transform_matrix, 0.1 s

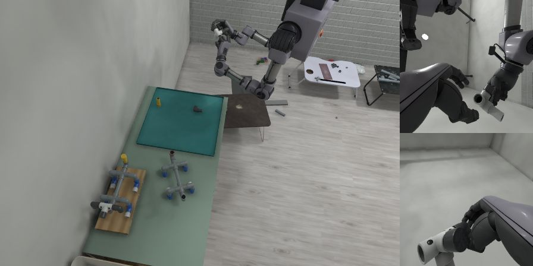R 568 -64 363, 64 76 3, 54 -48 69, 25, tips 12 27 123, 22 69 126, 5 65 126, -12 43 55, -28 40 51. L 473 15 358, 79 -60 9, 44 47 -76, 62, tips 15 -8 125, 24 -86 125, 5 -85 125, -11 -40 66, -27 -38 59. Base. Camera -185 1386 1428, 28 -50 -82, -85 -53 3
right matrix: -0.544 0.539 0.643 0.568 0.425 -0.485 0.765 -0.064 0.724 0.689 0.035 0.363; gripper: 0.025; thumb: 0.012 0.027 0.123; index: 0.022 0.069 0.126; middle: 0.005 0.065 0.126; ring: -0.012 0.043 0.055; little: -0.028 0.040 0.051
left matrix: -0.416 0.441 0.795 0.473 -0.646 0.472 -0.600 0.015 -0.640 -0.763 0.088 0.358; gripper: 0.062; thumb: 0.015 -0.008 0.125; index: 0.024 -0.086 0.125; middle: 0.005 -0.085 0.125; ring: -0.011 -0.040 0.066; little: -0.027 -0.038 0.059
base: 0.000 0.000 0.000

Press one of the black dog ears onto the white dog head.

right matrix: -0.543 0.538 0.644 0.568 0.424 -0.487 0.764 -0.063 0.725 0.688 0.036 0.363; gripper: 0.010; thumb: 0.017 0.053 0.113; index: 0.021 0.054 0.122; middle: 0.005 0.054 0.122
left matrix: -0.417 0.442 0.794 0.473 -0.644 0.472 -0.602 0.016 -0.641 -0.763 0.088 0.358; thumb: 0.015 -0.009 0.125; index: 0.024 -0.085 0.125
